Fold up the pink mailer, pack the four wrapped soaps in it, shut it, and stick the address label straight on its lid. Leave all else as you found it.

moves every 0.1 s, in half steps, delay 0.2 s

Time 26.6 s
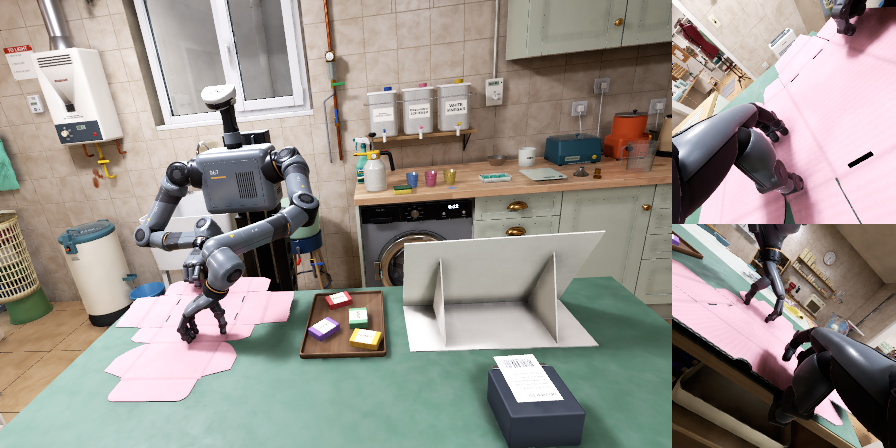C521 R371643522497595468491468406027t517516608i527576609m506544575r487540567e296625599 L396648464501600499600499497064t517494624i527413625m506413624r484413621e463593536

R498434470509500499500
R497436463507500500500
R498440458506500501500e519488443 Lm500496501
R497442453504500499500e519482443
R495446450504500499500
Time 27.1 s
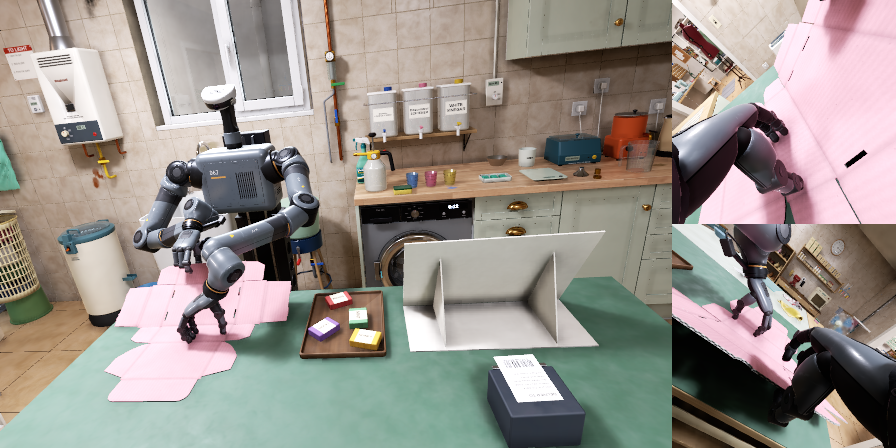C521 R371626514497597475491475404027t517516608i527576609m506544575r487540567e301624586 L396648464501600499600499497064t517494624i527413624m506413624r484413621e463593536

R494450446504500499500
R493452441504500499500
R494458439 Li500499501
R494464436 Lm500495502
R495472443
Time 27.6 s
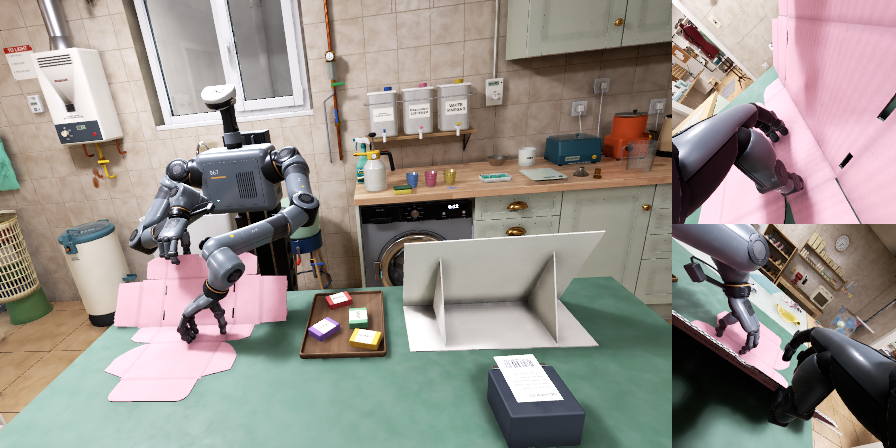C521 R370613502498598479491479403027t517516608i527576609m506544575r487540567e306620575 L396648464501600499600499497065t517494624i527413624m506413624r484413621e463593536

R498496489
R502524538496500501500 Lm500495501
R503542561493502500500e474524550
R503548561493500500500t499500500e471522554
R503554557493500500500e473522555 Li500499499
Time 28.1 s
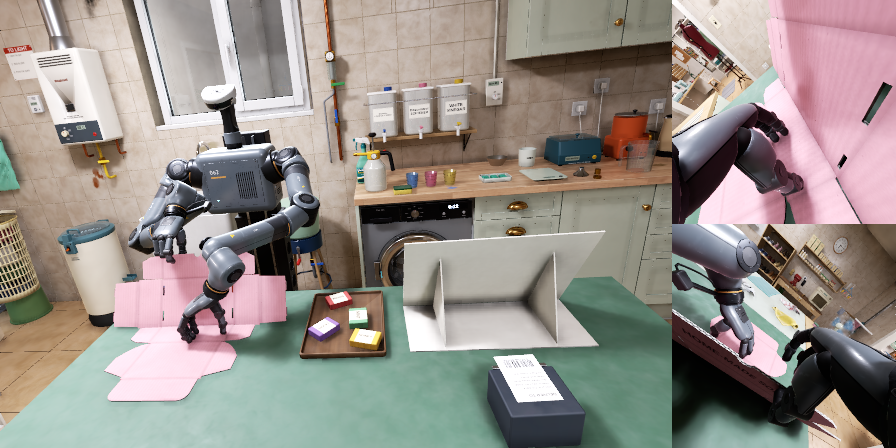C521 R369612500498597477491477403027t517516608i527576609m506544575r487540567e307618571 L397648464501600499600499497065t517494624i527413625m506413625r484413621e463593536

R503558554493500500500
R504562548491500501500
R502564542491500501500
R503570532491500501500
R502576520491500501500t501500500
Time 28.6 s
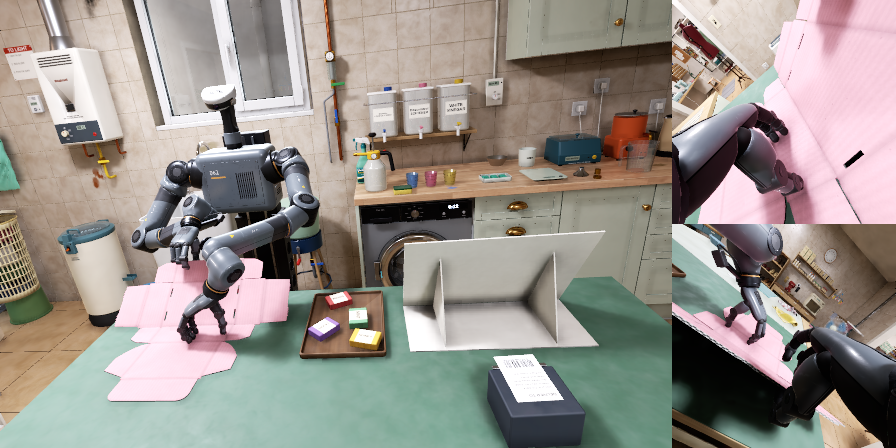C521 R371628516497595468491468406027t517516608i527576609m506544575r487540567e299624590 L396648464501600499600499497065t517494624i527412624m506413624r484413621e463593536

R501578516490500500500e479498544 Lm500494501
R501572516490498500500
R500544510
hold
R499504496500500500500 Li500500501m500494502
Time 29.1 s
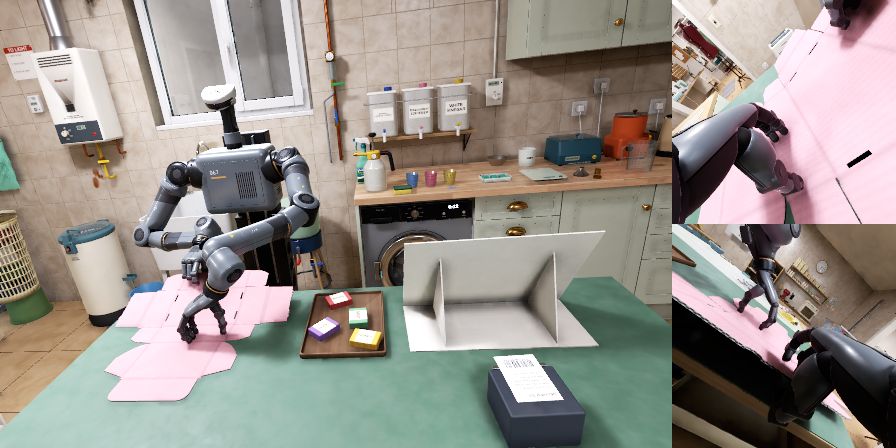C521 R371645521496592460491460409027t517516608i527576609m506544575r487540567e295625600 L396648464501600499600499497065t517494624i527412624m506413624r484413621e463593536

hold
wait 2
Li500501500
R498502494
R497502492
hold
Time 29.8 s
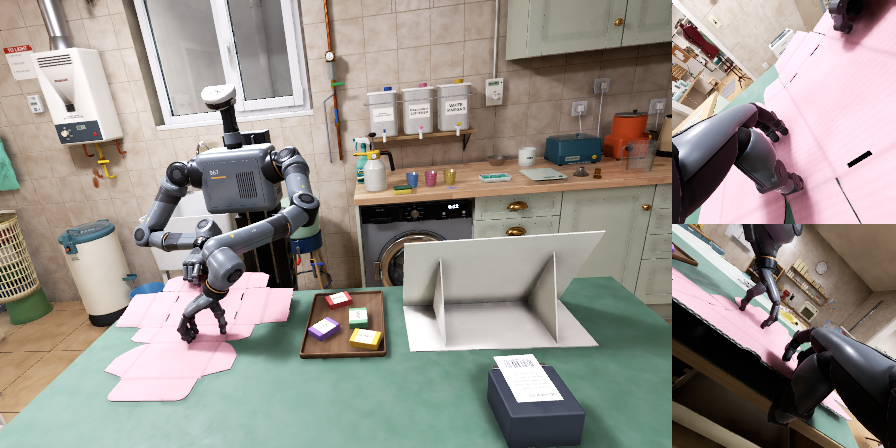C521 R371645521496591459491459409027t517516608i527576609m506544575r487540567e295625601 L396648464501600499600499497065t517494624i527412625m506413625r484413621e463593536

Lm500493501
hold
hold
L502492506
L503468518i500501499
L506462544m500499500
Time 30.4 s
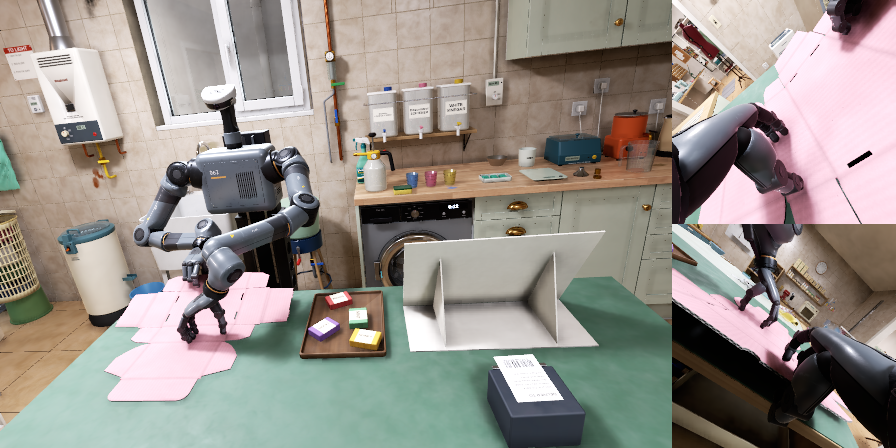C521 R371646520496591460491459409027t517516608i527576609m506544575r487540567e295625601 L397648464502600500600498497067t517494624i527413625m506409625r484413621e464593536

L512472574m500505499
L514480587500502500500i500499500m500506499e574506534
L514486583e567500534
L508512560
R498500497503502501500 L502534535
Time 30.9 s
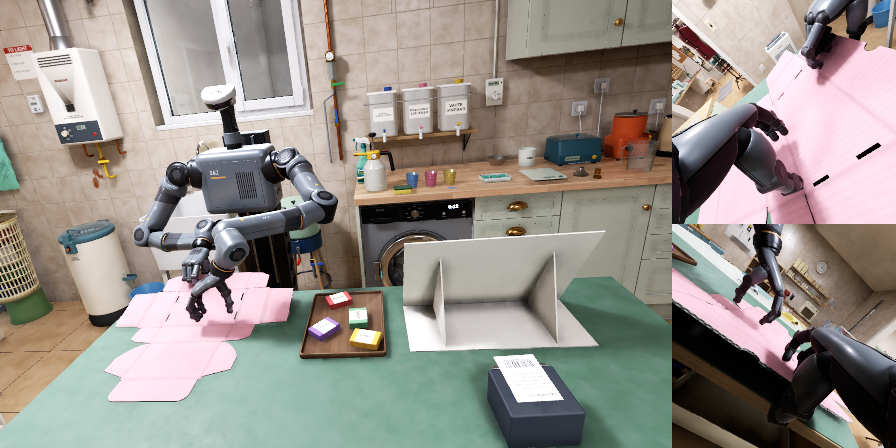C521 R371645520496591460491459409027t517516608i527576609m506544575r487540567e294625601 L399641480503600499600497496065t517494624i527413624m506411625r484413621e478594541

R497488485516502499500 L500546522503502501500
R498478470528500498500 L501546516
R497472453530500498500 L503536515i500500501
R497470439526500499500t500502499
R497480432518500497500e520490440
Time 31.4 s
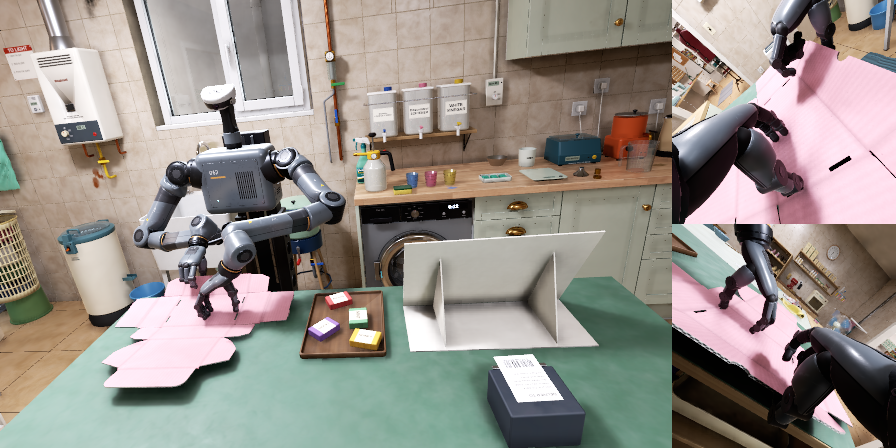C521 R370643517497596473491472404029t517514609i527576609m506544575r487540567e297625597 L400647487502600499600498497065t517494624i527413624m506412625r484413621e485597547

R496494430511500498500t500503498e515486451
R495510433506500498500e514490464
R497520446t500504498
R500502493t501503498
R503476539
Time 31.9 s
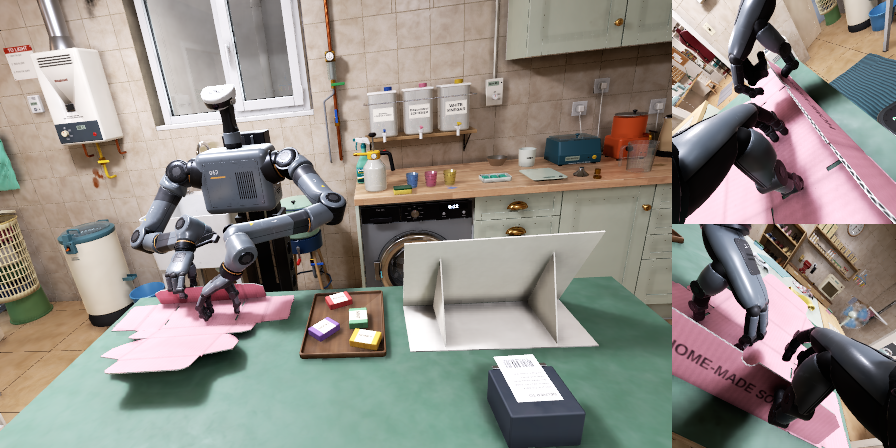C521 R369643500499599485491485402027t517516608i527576609m506544575r487540567e302623583 L400648488501600499600499496065t517494624i527412625m506413624r484413621e485598547

R499468559498494501500
R492472552498486501500
R480474531497476499500
R469472512497468499500t500499501e440464532 Li500502500
R466470504497464499500e434454531
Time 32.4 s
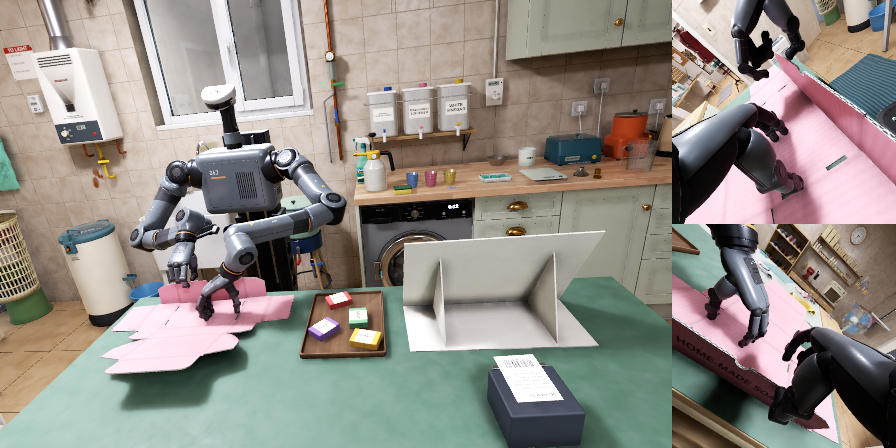C521 R368636511500599483501483401025t518519606i527576609m506544575r487540567e296622590 L400648488501600500600499496065t517494624i527412625m506413624r484413621e485598547

R466468504497464499500t500498501 Lm500499501
R467472498496464498500
R467478491496464498500
R465492473495464496500
R462502456495464496500
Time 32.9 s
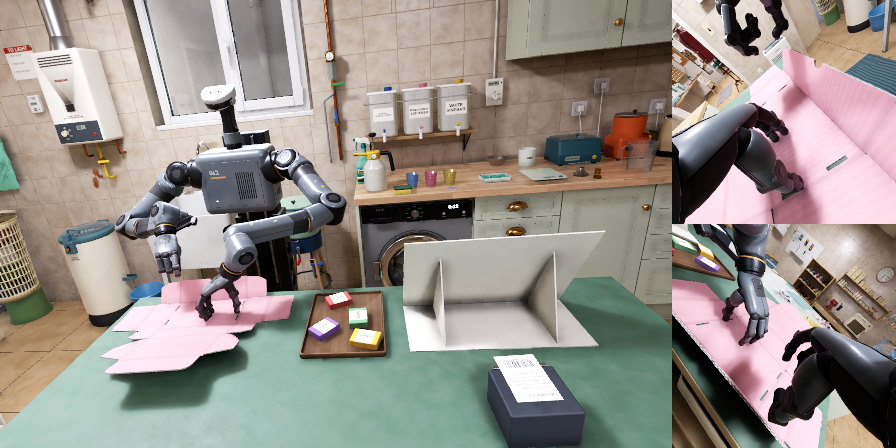C521 R359628511507598481533479408027t518517607i527576609m506544575r487540567e280609599 L400648488501600499600499496065t517494624i527412625m506413624r484413621e485598547

R462508448494464495500 Li500502500
R461508447494464495500
R460508450494466495500 Lm500498502
R459508451494466495500
R459508451494464495500
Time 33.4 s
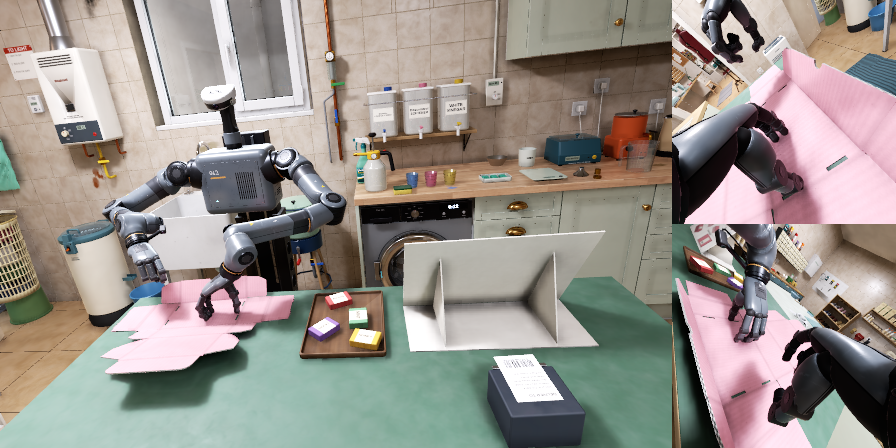C521 R349629499518596479561472426027t518517607i527576609m506544575r487540567e273594598 L400648488501600499600499496065t517494624i527412625m506413624r484413621e485598547

R460506450492464496500
R474512452489466498500 Li500499500m500497501
R489520456484468499500
R498526458480470502500
R502530457476472504500
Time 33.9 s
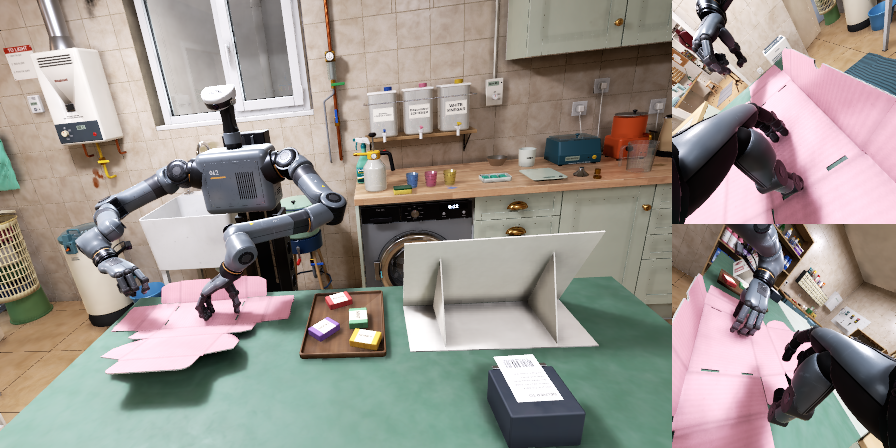C521 R340632486529593477580464452027t518517607i527576609m506544575r487540567e275593589 L400648488501600499600499496064t517494624i527414625m506413624r484413621e485598547

R502530457476474504500 Li500499500
R503530459476474504500
R502532460476472504500
R500530461478474503500 Li500499500
R502518474487484502500
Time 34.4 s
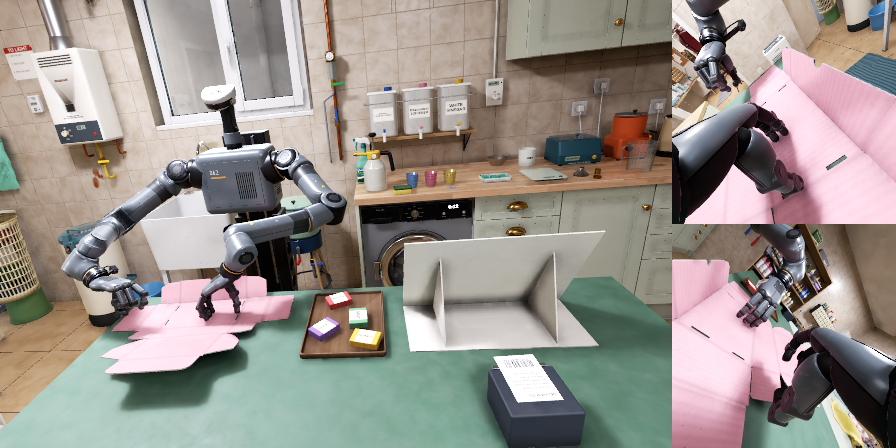C521 R341639475532588466589459479027t518517607i527576609m506544575r487540567e283601581 L400648488501600499600499496065t517494624i527413625m506412624r484413621e485598547

hold
R499502498
R497502499 Li500499500
R499502496503498501500 Lm500498502
R502502479513492501500
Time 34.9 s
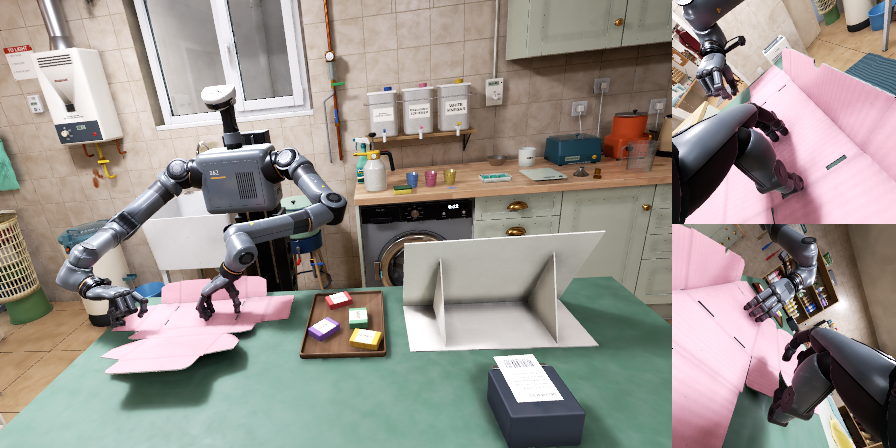C521 R341642471535585462591459492027t518517607i527576609m506544575r487540567e289604575 L400648488501600499600499496065t517494624i527413625m506412624r484413621e485598547

R506502467522486500500
R506500474516488499500
hold
hold
Lm500497501
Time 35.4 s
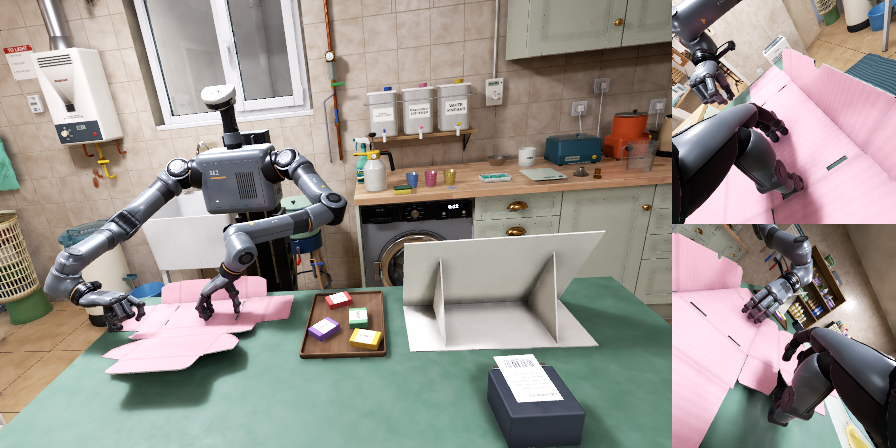C521 R342642467538589474591459495027t518517607i527576609m506544575r487540567e296600564 L400648488501600499600499496065t517494624i527412625m506413625r484413621e485598547

hold
hold
R502502499
R503502501 Li500501500
hold
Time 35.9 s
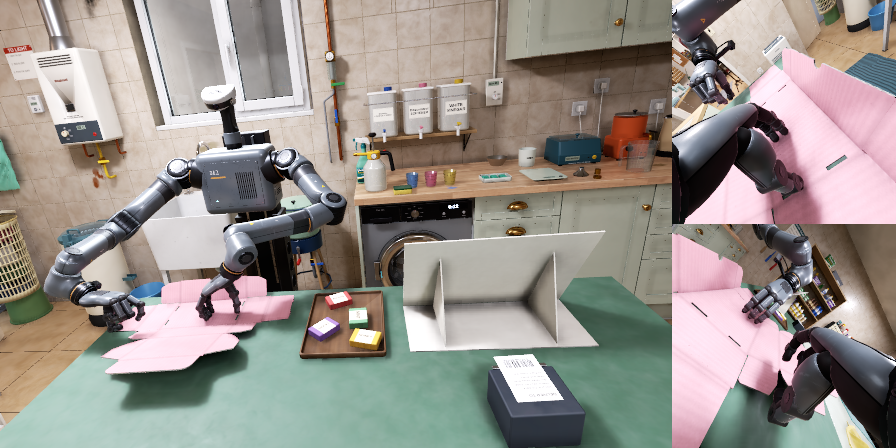C521 R342642467538589474591459494027t518517607i527576609m506544575r487540567e296600564 L400648488501600499600499496065t517494624i527412625m506412624r484413621e485598547

hold
hold
R503518486
R503534473
R506540469501502502500 Li500501500
R510536472501502502500 Li500501500
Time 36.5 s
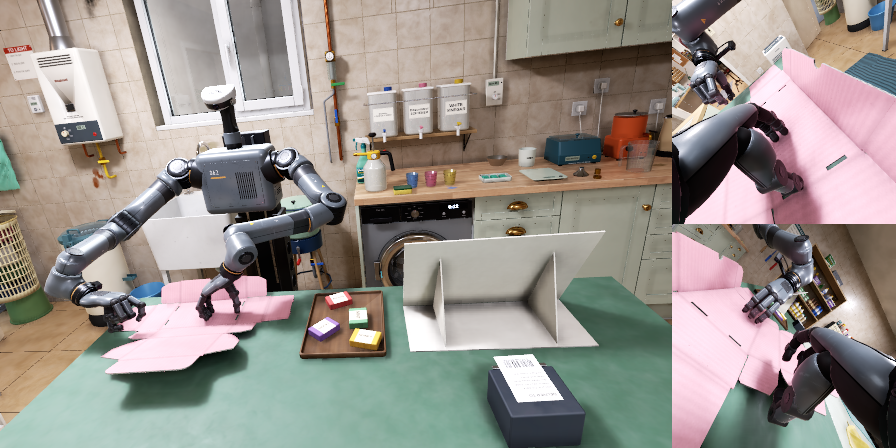C521 R342643466538589474591459494027t518517607i527576609m506544575r487540567e297600563 L400648488502600499600498496065t517494624i527412625m506412624r484413621e485598547

R519524482 Lm500496502
R529508492
R534500496 Li500501500
R533500499
R517498510
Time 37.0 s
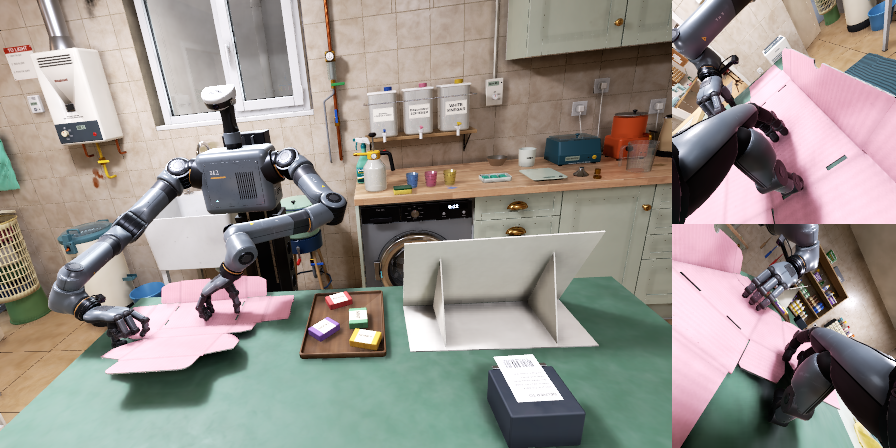C521 R346651461538589474591460493027t518517607i527576609m506544575r487540567e306600557 L400648488501600499600499496065t517494624i527413625m506413624r484413621e485598547

R501490526501500502500e463506528 Li500499500
R498474533500502507500
R509458530502504513500
R527456528504504517500
R543460524504504517500
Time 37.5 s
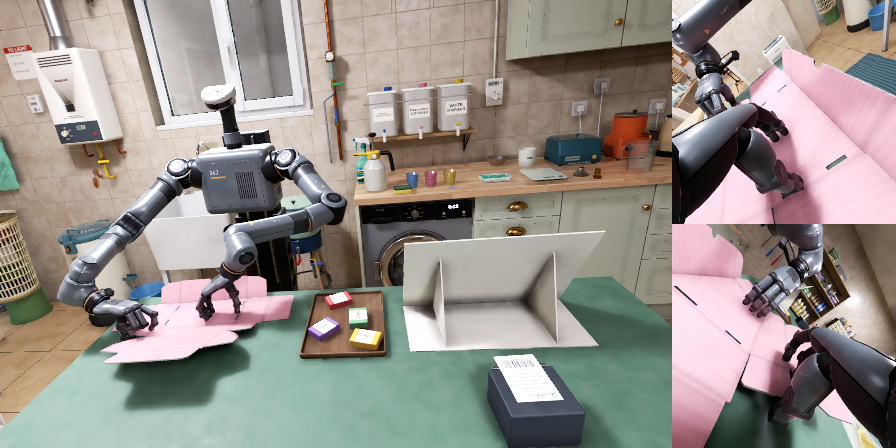C521 R351647466533591474593463492027t517516608i527576609m506544575r487540567e297601563 L400648488501600499600499496065t517494624i527413625m506413625r484413621e485598547

R556476517501502512500t499500500
R561492514502500506500
R562510508501500502500
R559524501e519508489
R553540495t501501500
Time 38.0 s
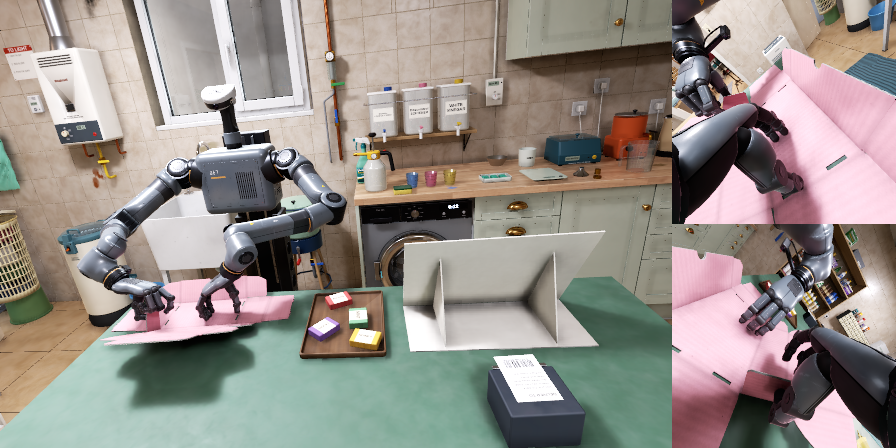C521 R363640472523594476596474489027t516516608i527576609m506544575r487540567e296600564 L400648488501600499600499496065t517494624i527412625m506413625r484413621e485598547

R538542491
R504504499
R467456508 Lm500496501
R444438514501502502500t501500500
R441444517506502501500t500501500i500499500
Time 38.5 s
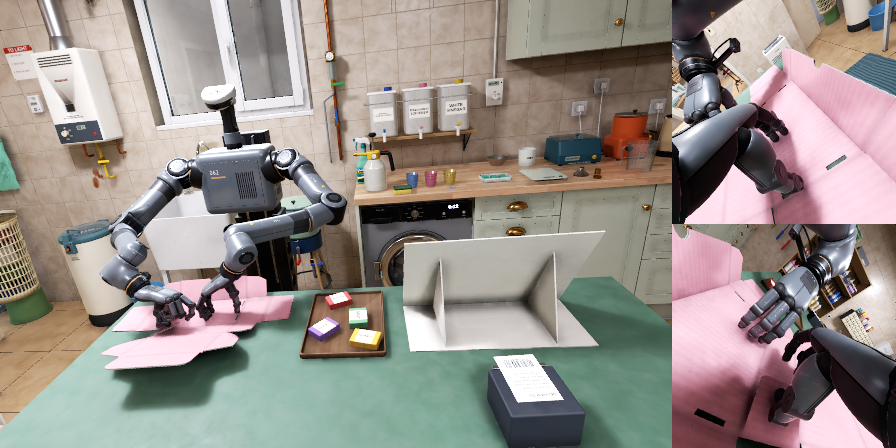C521 R372644471523594476596474489026t517517608i527576609m506544575r487540567e297600563 L400648488501600499600499496065t517494624i527412625m506412625r484413621e485598548

R449448514517508503500t500504500i500496499m500500499r500500499
R457450512528512505500t500509498i499492497m500500497r500500497 L501512502
R463454516529514507500t500503500i500499500m500499500r500499500 L501490504
R468464524526510506500t500506499i499494499m500500499r500500499 L495466511502500496500i500501500m500498501r500501500
R475478541515504504500t500497501i500499502m500500502r500500502e472476519 L477462530501496497500t500494500i500504500m500503499
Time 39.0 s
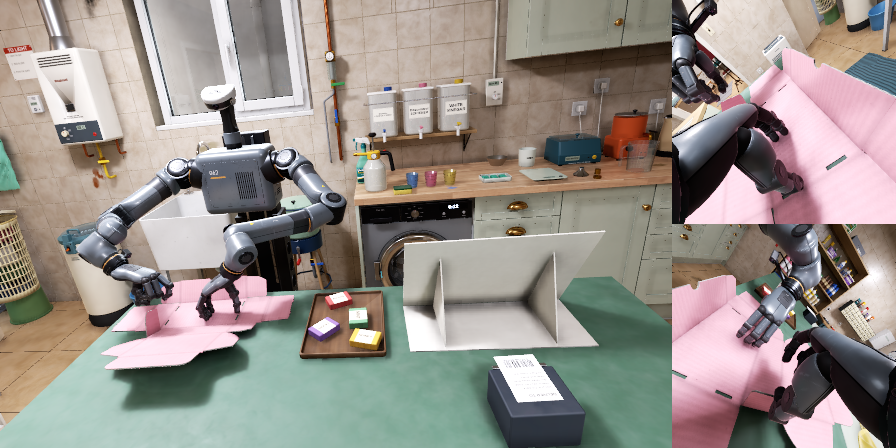C521 R358629477519597487596479480019t517522607i526570608m506544573r487540565e289592565 L400648488502600499600498496065t517494624i527412625m506412625r484413621e485597547

R481490557505498504500t500501501i500496501 L461474556501494497500t501485500i499509500m500507499r500502500
R484498565t500501501i500498501 L456484570500492500500t500499500i500502500m500501499
R486500563501496502500t500503500i500496500 L459492567500492500500t500498500i500501500m500502500
R486500561501496502500t500504500 L475514549t500507500i500496500m500501500
R488500560501494502500t500504500i500495500 L492536530i500498500
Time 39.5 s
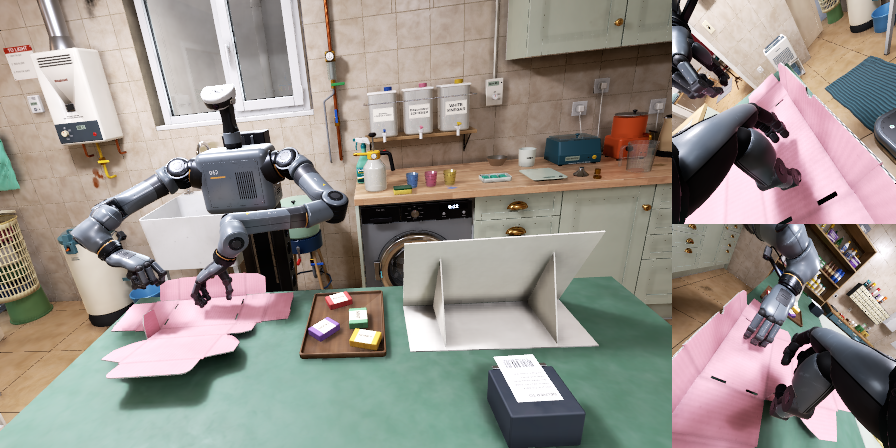C521 R352625490515599496596485476015t518524608i526567609m506544575r487540567e281588575 L392642501503600500600497501054t517486624i527418625m506413624r484414621e488597549

R488498560 L499546516
R486500561501496502500t500503500i500495500 L500544507
R486508563t500503500e473476548 L499526503
R486518563t500505500i500495500
R486526563503498501500t500503500 Lm500498501
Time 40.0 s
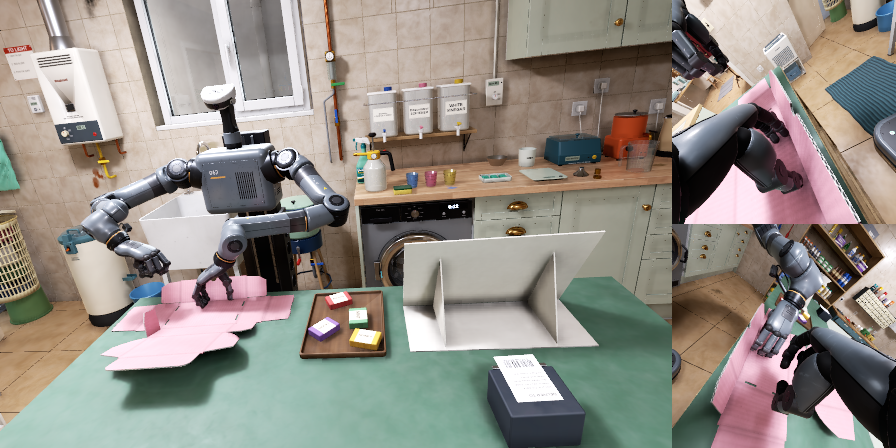C521 R348624507513599497597486480007t518529608i525561609m506544575r487540567e273584588 L390649507503600500600497502058t517491624i527417624m506416624r484414621e488601552

R486528563t500503500i500495500 L504518502502500496500i500498501
R486528563t500503500i500495500 Li500497501
R486524561t500504500i500495500 Lm500497501
R492516537t500504499i500496499 Li500497500m500497501
R497506509t500505499 Li500496500m500497501
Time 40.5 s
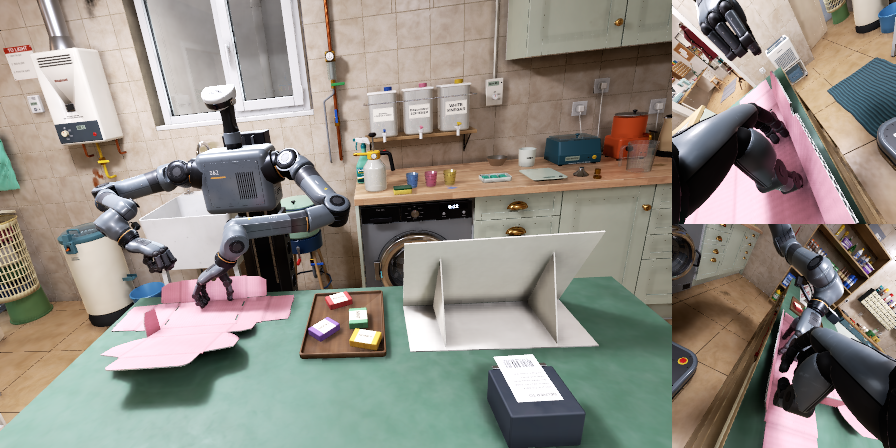C521 R345630524513599498597487480000t518533608i525555609m506544575r487540567e268578601 L390649507501600500600499502058t517491624i527417625m506416624r484414621e488601552

Rt500505500i500498500
Rt500504500
Rt500504500i500499500 Lm500496501
Rt500502498i500497498m500500499r500500499 Li500495500
R498500497t500502498m500500497r500500497
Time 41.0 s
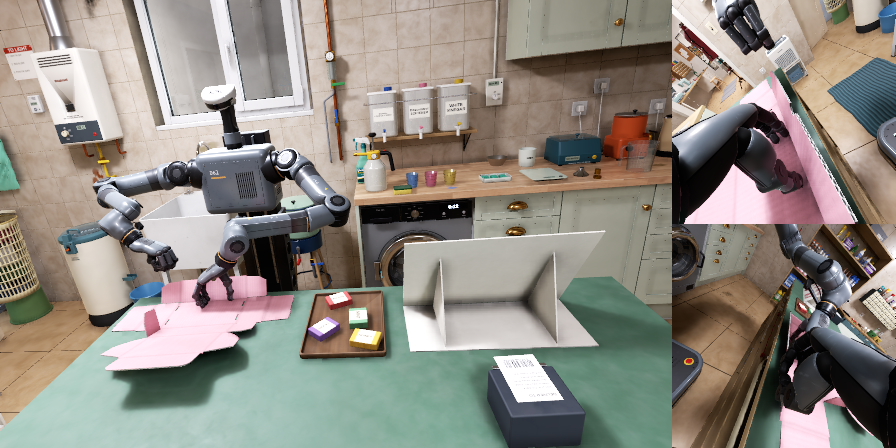C521 R344632529513599498597487480000t517540608i524551610m506544575r487540567e267576605 L390649507501600500600499502059t517491624i527416625m506416624r484414621e488601552

R496500498 Lm500496501
Rm500500497r500500497
Rm500500497r500500497
Rm500500497 Lm500496501
Rr500501498 Li500495500
R499516498
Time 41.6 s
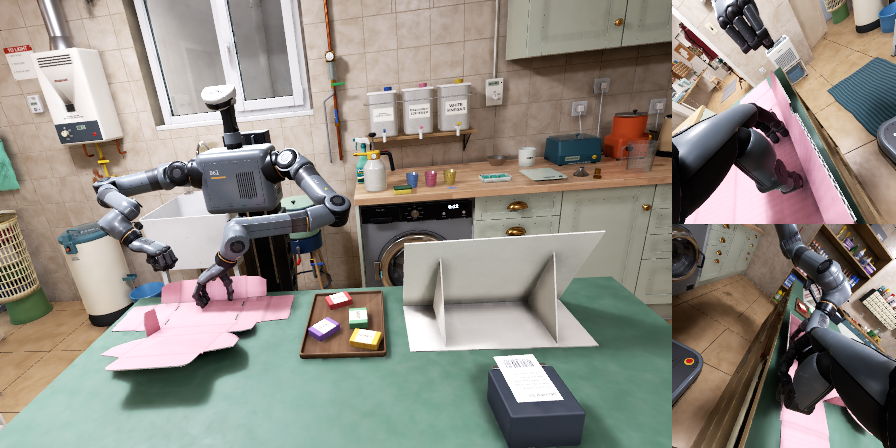C521 R344632529513599498597487480000t517539607i524550609m506544570r487540562e267575605 L390649507501600500600499502059t517492624i527416625m506415624r484414621e488601552

R500540500
R498556501499502498500 Lm500496502
R498562501 Li501495501
R499546488
R498520462 Li501494500m500495502
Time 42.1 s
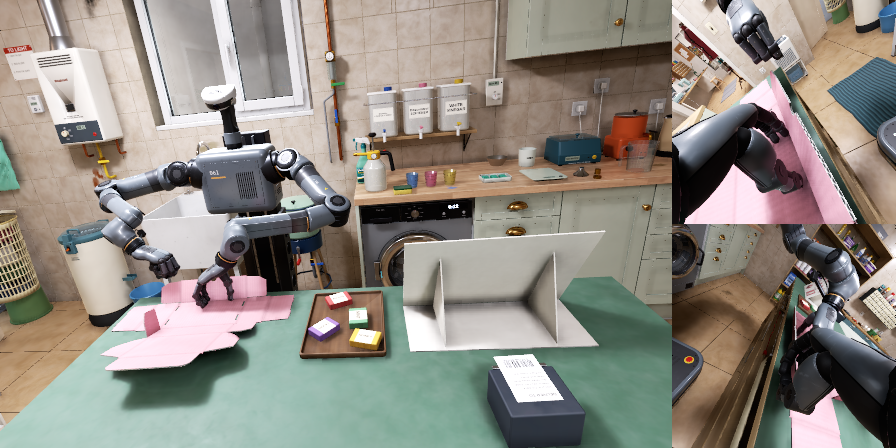C521 R344642529514599497597486480000t517539607i524550609m506544569r487541561e268581606 L390649507501600499600499502059t517492624i527416625m506415624r484414621e489601552

R499500442 Lm500495501
R499496435
R497496436e517520454
R497496436e519516453
R499500450
